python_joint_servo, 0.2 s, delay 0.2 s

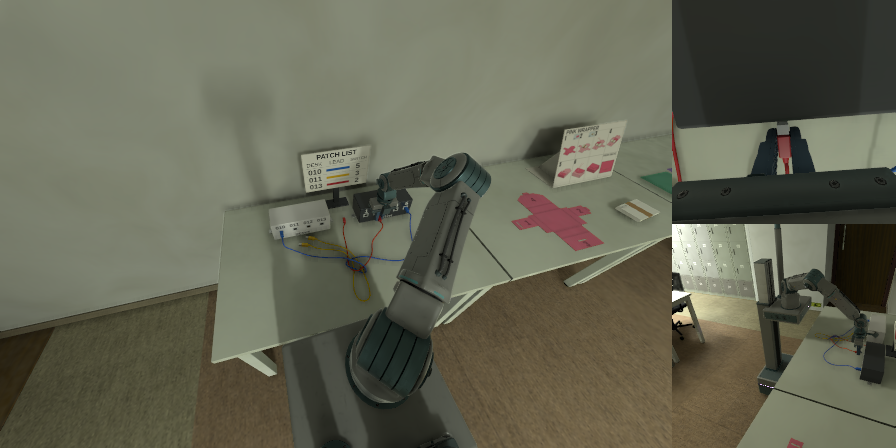R joints 50 64 37 84 -47 42 7, 607 -260 55, 10 1 -100, -4 -100 -1, 13. Torso joints 554. Base. Camera -2 128 812, 63 -19 -76, -29 -96 0
arm.servo_j([0.868, 1.119, 0.651, 1.473, -0.826, 0.739, 0.117])
arm.gripper.move(0.013)
torso.move(0.554)
base.move(0.000, 0.000, 0.000)

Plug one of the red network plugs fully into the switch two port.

arm.servo_j([0.848, 1.141, 0.650, 1.424, -0.812, 0.795, 0.101])
arm.gripper.move(0.003)
